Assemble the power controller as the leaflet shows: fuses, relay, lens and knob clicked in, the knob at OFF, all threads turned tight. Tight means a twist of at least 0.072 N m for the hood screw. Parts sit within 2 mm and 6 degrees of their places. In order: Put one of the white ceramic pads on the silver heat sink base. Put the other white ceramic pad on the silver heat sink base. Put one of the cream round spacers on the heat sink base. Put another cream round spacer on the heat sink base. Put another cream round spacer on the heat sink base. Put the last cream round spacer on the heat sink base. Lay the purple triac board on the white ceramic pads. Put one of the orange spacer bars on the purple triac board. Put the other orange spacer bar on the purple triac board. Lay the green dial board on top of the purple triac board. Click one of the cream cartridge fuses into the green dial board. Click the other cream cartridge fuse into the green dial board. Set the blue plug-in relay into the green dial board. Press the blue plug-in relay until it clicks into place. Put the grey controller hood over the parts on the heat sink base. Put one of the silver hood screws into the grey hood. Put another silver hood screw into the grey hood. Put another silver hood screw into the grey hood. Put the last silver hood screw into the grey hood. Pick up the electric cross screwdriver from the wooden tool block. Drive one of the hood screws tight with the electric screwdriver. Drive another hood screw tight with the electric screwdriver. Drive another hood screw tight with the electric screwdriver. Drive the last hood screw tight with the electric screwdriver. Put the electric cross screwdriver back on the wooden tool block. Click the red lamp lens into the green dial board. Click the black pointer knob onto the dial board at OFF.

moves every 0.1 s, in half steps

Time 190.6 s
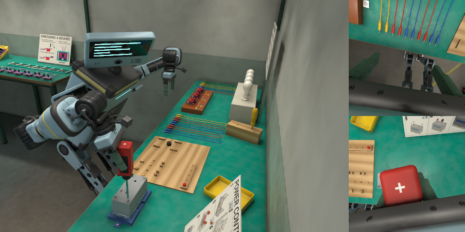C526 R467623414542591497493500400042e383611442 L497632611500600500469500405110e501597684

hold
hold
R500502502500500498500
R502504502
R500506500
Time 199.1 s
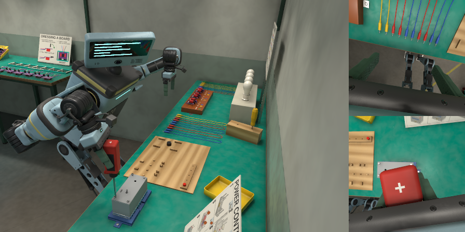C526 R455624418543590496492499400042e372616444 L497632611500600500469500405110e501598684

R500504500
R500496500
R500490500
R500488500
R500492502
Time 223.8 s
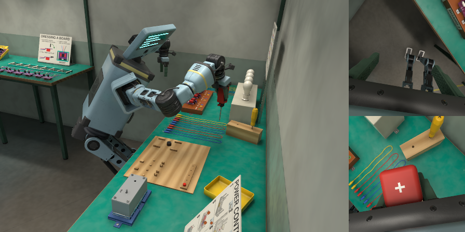C526 R572619565532590529566501425042e498607509 L485632707500600500530500404110e445597769

R574510535500480498500
R578512535500480498500
R578514535500482498500e552486556
R576516535500482498500e549488560
R571518533500482498500e547494562
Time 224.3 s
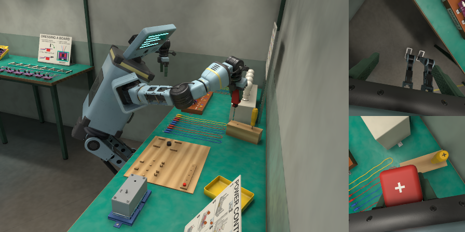C526 R593624574526590534579500438042e513604525 L485632707500600500530500404110e445597769

R559520527500484498500e542498557
R536518518500490498500e524500535
R515518508e509504511
R504510500e500504500
hold
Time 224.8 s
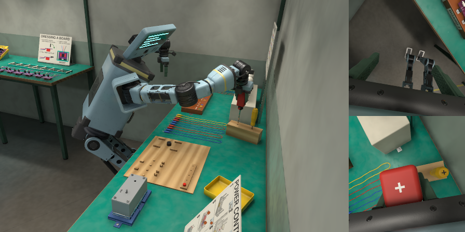C526 R600629577525590536582500443042e519604533 L485633707500600500530500404110e445597769

hold
hold
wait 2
R500502500
R500506500
R500510500
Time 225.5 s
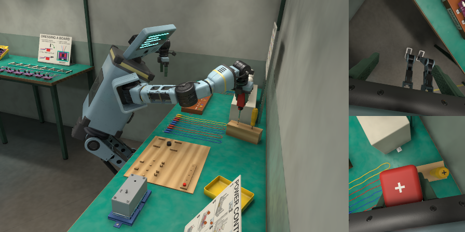C526 R601630577525590536582500443042e519605533 L485632707500600500530500404110e445597769

R500512500
R500514500
R500512500
R500506500
hold
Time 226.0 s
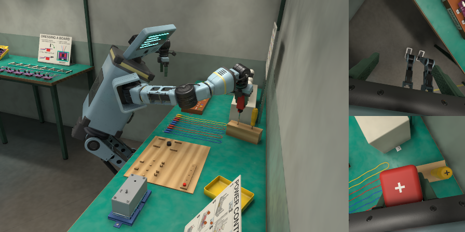C526 R601633577525590535582500443042e518607532 L485632707500600500530500404110e445597769

hold
R500512500
R500530500
R500548500
R502572500
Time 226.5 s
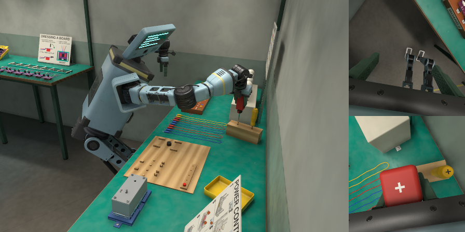C526 R600637577526590535582499443042e518609530 L484632707500600500530500404110e445597769

R506562501
R500532500
R500514502500500498500
hold
hold
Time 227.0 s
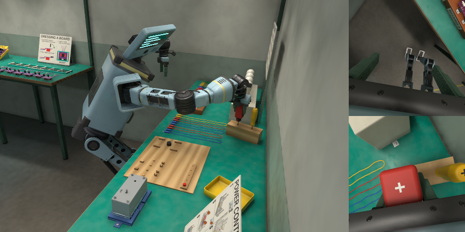C526 R600647577524590535582500443042e518613529 L485632707500600500530500404110e445597769

R500498500
R500500500500500498518
hold
R500498500
R500484500e502488502
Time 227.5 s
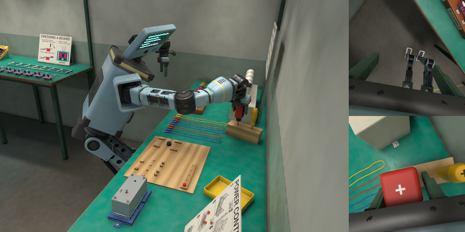C526 R600647577525590535582499443060e518613529 L485632707500600500530500404110e445597769

R500468500e501480508
R500448500e507472513
R500434500
R500426500
R500428500
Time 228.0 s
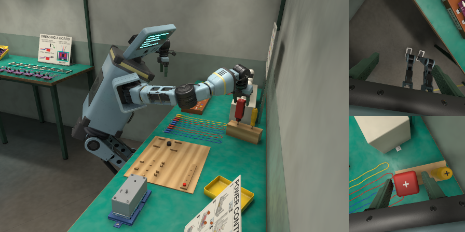C526 R601632577525590536582499443060e519606532 L485632707500600500530500404110e445597769

R500442498500500502500
R500460500
R500480500
hold
hold
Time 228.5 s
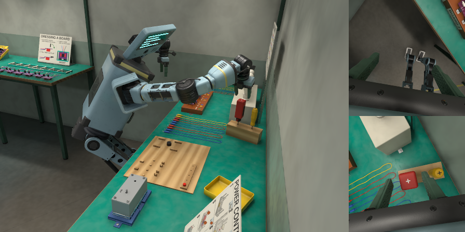C526 R601623577524590536582500443060e520602536 L485632707500600500530500404110e445597769

hold
B499498497
B497494488
B495489475
B492483462
B489477451
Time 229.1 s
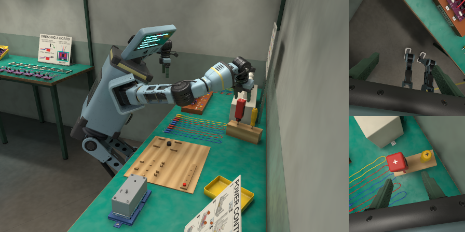C526 R596623559527590533578500438060e512602524 L490632697500600500523500403110e454597762

B486472443
B484470436
B483468431
B483467428
B483467429
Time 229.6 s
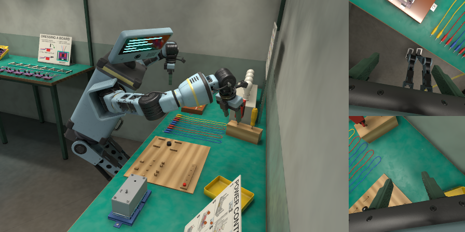C526 R568623498534590526560500420060e478602484 L499632657500600500498500400110e481597729

B484469432
B485471437
B487474444
B489478453
B492484464
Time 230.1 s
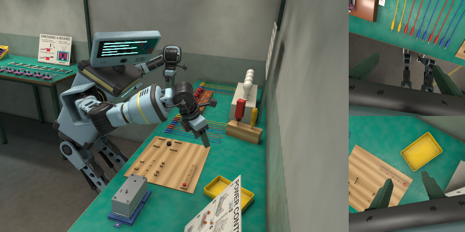C526 R529623448539590518540500409060e438602456 L499632620500600500475500403110e497597694

B495490476
B498495489
hold
hold
hold
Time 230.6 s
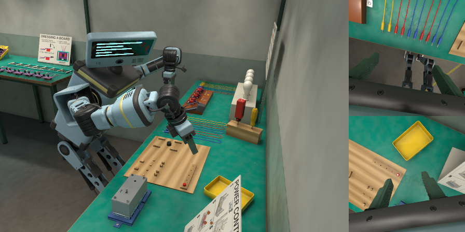C526 R521623441540590516536500407060e430602452 L498632613500600500471500404110e500597687

hold
hold
hold
hold
R499512506498500504500
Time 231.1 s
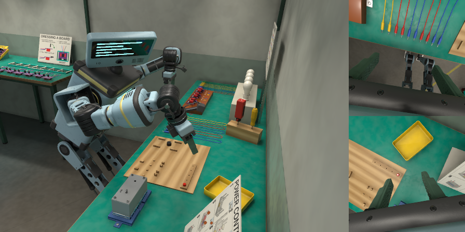C526 R520623441540590516536500407060e430602452 L498632613500600500471500404110e500597687

R499528512495498509491
R498552518494496515500
R497572524492496517482
R497582528490496519500
R495584528492496519489
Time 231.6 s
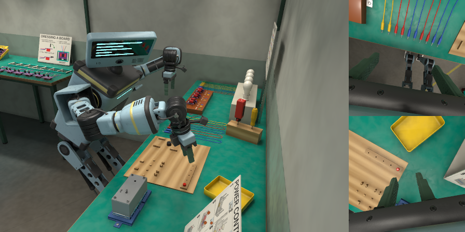C526 R519640447525596510540499408031e432606452 L498632613500600500471500404110e500597687

R497586528492496517500e512522501
R497588528492496517496e514520502
R497586528492496517500e517520506
R497588528494496517500
R497580526494496517500
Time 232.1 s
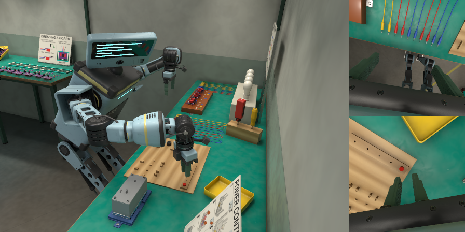C526 R518665455508600504543500410023e436613454 L498632613500600500471500404110e500598687

R497576524492498517500
R498560516495498511500
R499542508
R498520502500500502500
hold
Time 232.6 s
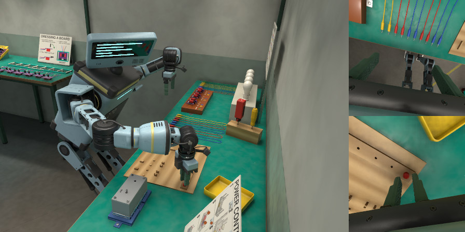C526 R518677458500600501545500410023e441619456 L498632613500600500471500404110e500598687

hold
hold
R502506502
R502512502
R502518502
R502520502
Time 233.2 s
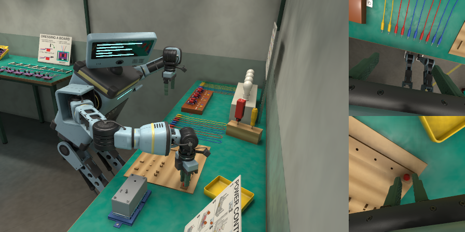C526 R518679459500600501544500410023e441620456 L498632613500600500471500404110e500598687

hold
R500504500
R500500500500500498477
hold
R500500500500500500500
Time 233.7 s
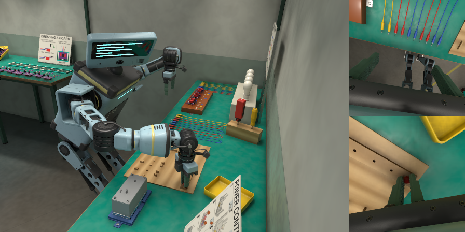C526 R518681459501600501545500410013e441620456 L498632613500600500471500404110e500598687

hold
R500500500
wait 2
R498486500
R492472497
R475460491e476478485
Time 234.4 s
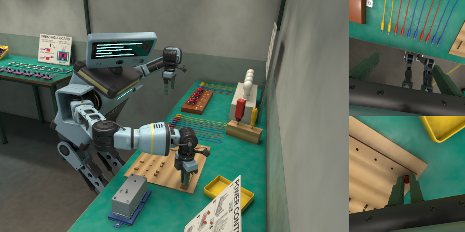C526 R517678458501600500545500410013e440619455 L498632613500600500471500404110e500598687

R454454482e457472475
R436450476
R426452475
R424456475
R423458473
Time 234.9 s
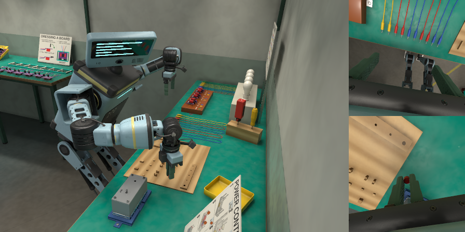C526 R500664452502600500544500410013e423614447 L498632613500600500471500404110e500597687

R421460472
R419466472
R417470470
R419476470
R426490475
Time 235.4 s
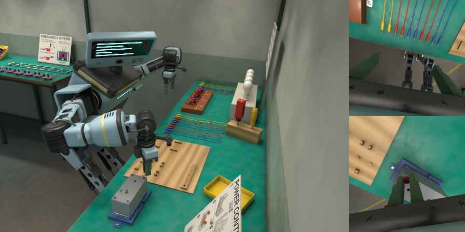C526 R478655445502600500544500410013e402614442 L498632613500600500471500404110e500597687

R440506479
R465520488
R489528495
R500520498
R500506500
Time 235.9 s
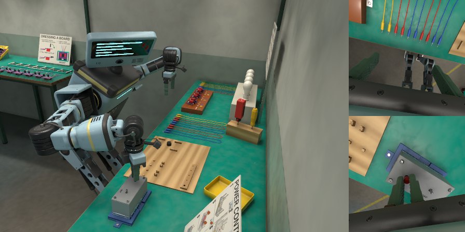C526 R469659442501600500545500410013e393616442 L498632613500600500471500404110e500597687

hold
hold
R500502500
R500504502
R500508502
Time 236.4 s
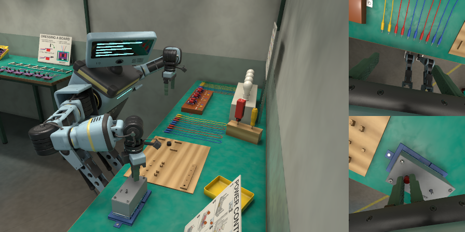C526 R469660442501600500544500410013e393617442 L498632613500600500471500404110e500597687

R500510500
R500510500
R500508500
hold
hold
R500508500
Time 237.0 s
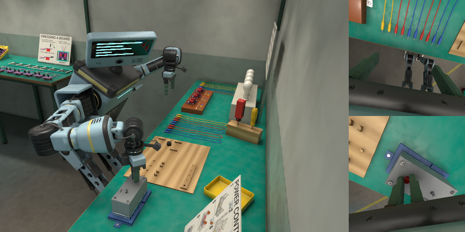C526 R469661442501600500544500410013e393617442 L498632613500600500471500404110e500597687

R500512500
R500516500
R500522500
hold
hold
R500512500
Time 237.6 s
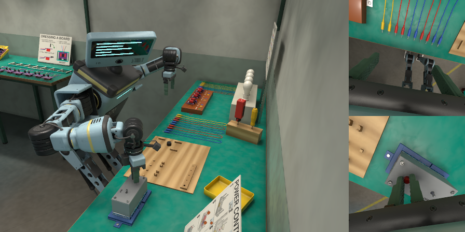C526 R469662442502600500544499410013e393617442 L498632614500600500471500404110e500597687

R500506500
hold
hold
R500502500
R500498500
hold
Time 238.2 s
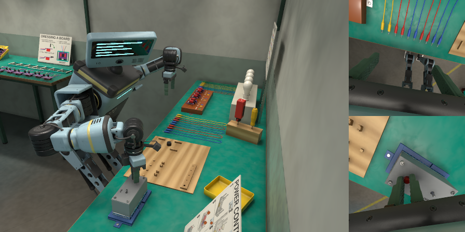C526 R469662442501600500544500410013e393617442 L498632613500600500471500404110e500597687

hold
R500496500500500500510
hold
hold
hold
R500500502
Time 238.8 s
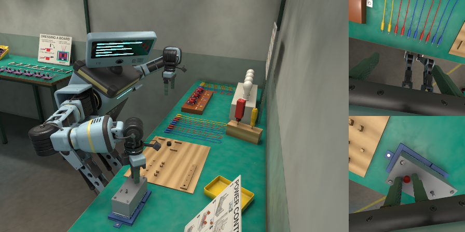C526 R469661442501600501544500410023e393617442 L498632613500600500471500404110e500597687

R501488506500502500500e500490500 Le500500498
R504474515500506500500
R513474540500516500500
R522484569500528500503
R528494588500534500500
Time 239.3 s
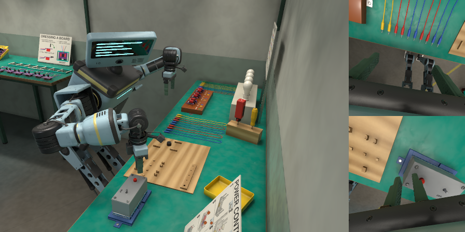C526 R473656453501600501530500404026e396615442 L498632613500600500471500404110e500597687

R531504596500534500505
R530510600500532500500e553486508
R530512600502532500500
R531514598502532500500
R533518599500532500504
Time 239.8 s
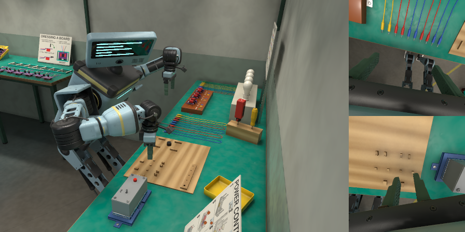C526 R481659481501600501499501400032e412612444 L498632613500600500471500404110e500597687

R533520599500530500500e576492523
R531520598502530500500e577490529
R531520598502530500500e577490533
R531522598500530498500
R531522598500530498500
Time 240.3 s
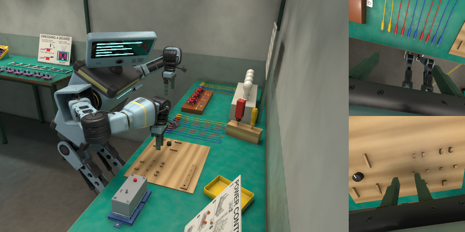C526 R490665509500600501471501404032e434610453 L498632613500600500471500404110e500597687

R531524598500532500503
R531526598502532500500
R531528596502532500500e571502561
R530526590500532498500
R527526580500528498500
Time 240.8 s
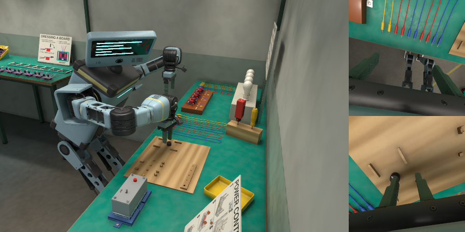C526 R498672536500600502443501418035e455611469 L498632613500600500471500404110e500597687

R518528554502518500500
R509522527502508500500
R503512508500504498500
R500504502
hold
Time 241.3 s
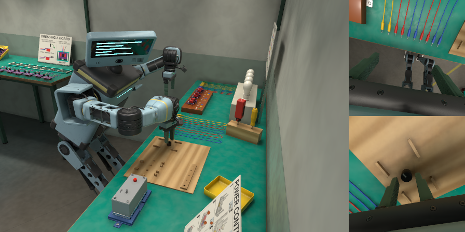C526 R500676541500600502438502422035e460614475 L498632613500600500471500404110e500597687

R500500500
R500502500
R500510500
R500518500
R502522500
R502520500500502500500
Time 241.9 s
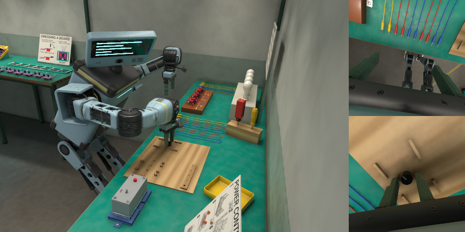C526 R500680541500600502438502422035e460616475 L498632613500600500471500404110e500597687

R500512500
hold
hold
R500500500500500500481
hold
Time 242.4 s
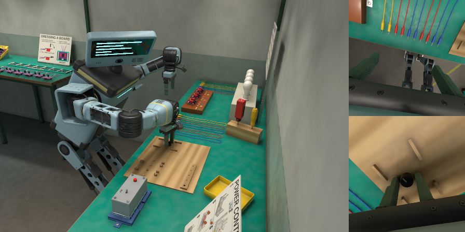C526 R500681541500600502437502422026e460617475 L498632613500600500471500404110e500597687

hold
hold
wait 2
R495492487500488500500
R491484471500472500500
R482476446500450500500e465480460
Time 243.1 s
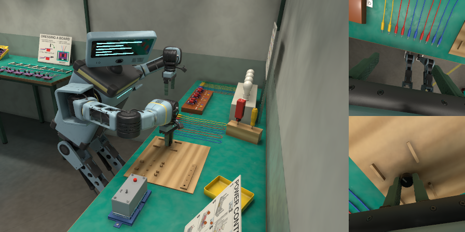C526 R499680538500600502445502416024e458616473 L498632613500600500471500404110e500597687

R475470425500432502500
R472470412500428502500
R471472408500430500500
R471472408500430500500
R470474410498432502500
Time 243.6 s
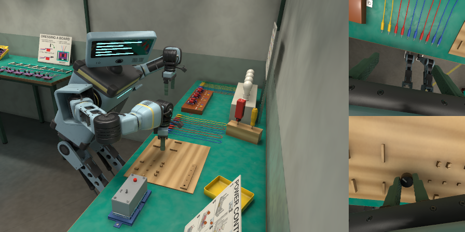C526 R492672515501600503509503400024e440613456 L498632613500600500471500404110e500597687

R471474408498434502500e427490457
R471474408500434502500
R471474408500434500500
R471474408500434500500
R469476408498436502500
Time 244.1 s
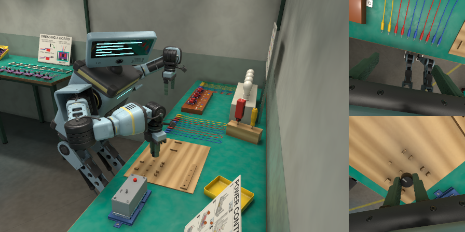C526 R484664489500600502566501425024e419613446 L498632613500600500471500404110e500597687

R471476408498436500500
R471478408500434500500
R471478408500434500500e441500489 Le500500498
R471480408500434500500e446498494
R471480408500434500500
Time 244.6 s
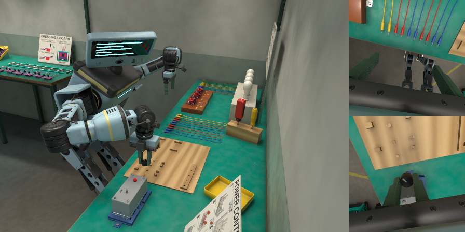C526 R475658463501600502597500477024e402614442 L498632613500600500471500404110e500597687

R471480406500434500500
R471482406498432500500
R471486406498430500500
R473488408498428500500
R474494416500430500500
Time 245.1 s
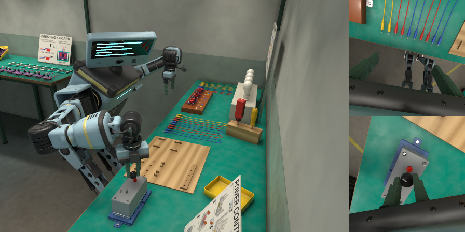C526 R467654436501600501591499541024e392615442 L498632613500600500471500404110e500597687

R478504429500438500500
R487516456498462500500
R494522481
R499516494
hold
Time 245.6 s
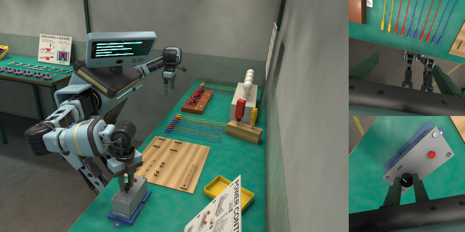C526 R464657425501600500575500566024e390617442 L498632613500600500471500404110e500597687

hold
hold
R500502500
R500504500502498500500
R500508500
R500510500
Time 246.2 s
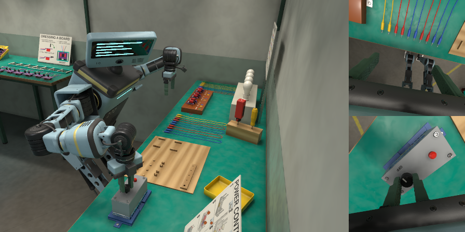C526 R464658425500600501574499567024e390617442 L498632613500600500471500404110e500597687

R500514500
R500516500
R500512500
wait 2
R500508500
R500512500
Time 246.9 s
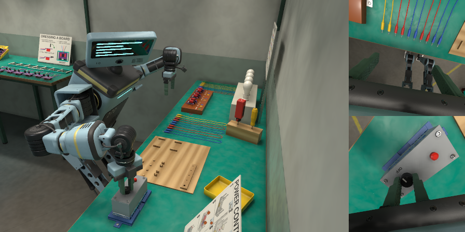C526 R464660425501600500574499567024e389618442 L498632613500600500471500404110e500597687

R500516500
R500520500
hold
hold
R500512500
R500504500
